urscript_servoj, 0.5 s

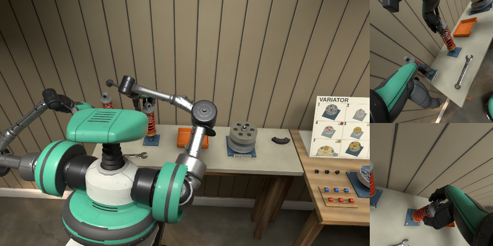R joints 126 11 -86 94 -105 98 -90, 509 75 1035, 1 0 -100, 99 -17 1, 47, tips 15 18 125, 21 76 126, 6 85 127, -11 90 122, -28 79 109. L joints -15 78 71 143 101 -89 27, 351 265 1028, 0 -1 -100, -94 34 0, 70, tips 15 -5 125, 24 -89 125, 6 -90 125, -10 -40 66, -22 -39 59. Torso joints 161. Base. Camera -402 -356 1812, 73 18 -66, 24 -97 1
servoj([2.1951, 0.1859, -1.4983, 1.6420, -1.8394, 1.7102, -1.5630]) # right
rq_move(130) # right
set_thumb([0.015, 0.018, 0.125]) # right
set_index([0.021, 0.076, 0.126]) # right
set_middle([0.006, 0.085, 0.127]) # right
set_ring([-0.011, 0.090, 0.122]) # right
set_little([-0.028, 0.079, 0.109]) # right
servoj([-0.2645, 1.3699, 1.2312, 2.5016, 1.7556, -1.5569, 0.4765]) # left
rq_move(70) # left
set_thumb([0.015, -0.005, 0.125]) # left
set_index([0.024, -0.089, 0.125]) # left
set_middle([0.006, -0.090, 0.125]) # left
set_ring([-0.010, -0.040, 0.066]) # left
set_little([-0.022, -0.039, 0.059]) # left
set_torso([0.161])
set_base([0.000, 0.000, 0.0000])

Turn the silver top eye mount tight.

servoj([2.1771, 0.3631, -1.5031, 1.7456, -1.8402, 1.6964, -1.6300]) # right
rq_move(142) # right
set_thumb([0.015, 0.017, 0.125]) # right
set_index([0.020, 0.075, 0.126]) # right
set_middle([0.004, 0.075, 0.125]) # right
set_ring([-0.013, 0.076, 0.121]) # right
servoj([-0.2675, 1.3701, 1.2277, 2.4973, 1.7522, -1.5544, 0.4721]) # left
rq_move(69) # left
set_thumb([0.015, -0.005, 0.124]) # left
set_middle([0.006, -0.089, 0.125]) # left
set_little([-0.021, -0.039, 0.059]) # left
set_base([-0.001, 0.000, -0.0014])
